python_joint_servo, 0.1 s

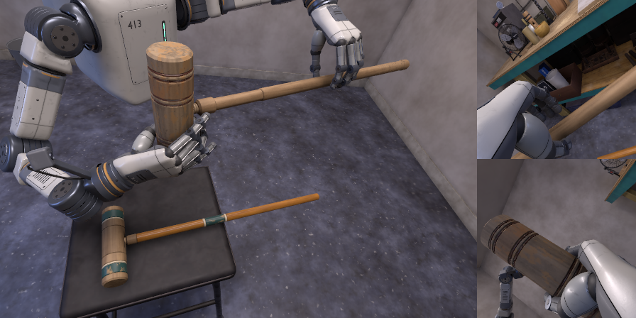R joints 6 37 4 105 144 -57 11, 393 -138 967, -29 90 32, 95 22 22, 35, tips 15 27 122, 21 95 127, 3 59 125, -12 74 122, -29 103 103. L joints 111 57 -84 106 80 -65 34, 513 158 992, 25 -7 -97, -91 33 -26, 41, tips 15 -19 124, 21 -74 125, 4 -75 125, -13 -75 122, -28 -76 109. Torso joints 403. Camera 671 -355 1245, -38 56 -73, 75 66 12
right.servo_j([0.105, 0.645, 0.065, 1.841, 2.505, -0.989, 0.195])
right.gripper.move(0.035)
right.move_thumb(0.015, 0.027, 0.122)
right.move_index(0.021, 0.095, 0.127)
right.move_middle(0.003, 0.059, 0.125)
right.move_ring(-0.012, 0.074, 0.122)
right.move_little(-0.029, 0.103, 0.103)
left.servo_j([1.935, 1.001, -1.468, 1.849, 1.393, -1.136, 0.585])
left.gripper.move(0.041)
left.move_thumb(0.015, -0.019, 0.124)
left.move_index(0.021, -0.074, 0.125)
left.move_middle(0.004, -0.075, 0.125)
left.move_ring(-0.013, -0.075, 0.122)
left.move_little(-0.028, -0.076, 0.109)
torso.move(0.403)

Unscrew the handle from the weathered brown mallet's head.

right.servo_j([0.106, 0.635, 0.066, 1.840, 2.510, -0.991, 0.186])
right.gripper.move(0.020)
right.move_thumb(0.014, 0.044, 0.118)
right.move_index(0.022, 0.088, 0.128)
right.move_middle(0.005, 0.049, 0.121)
right.move_little(-0.028, 0.103, 0.103)
left.servo_j([1.878, 1.108, -1.458, 1.998, 1.225, -0.988, 0.694])
left.gripper.move(0.040)
left.move_index(0.021, -0.075, 0.125)
left.move_ring(-0.013, -0.076, 0.121)
left.move_little(-0.029, -0.077, 0.109)
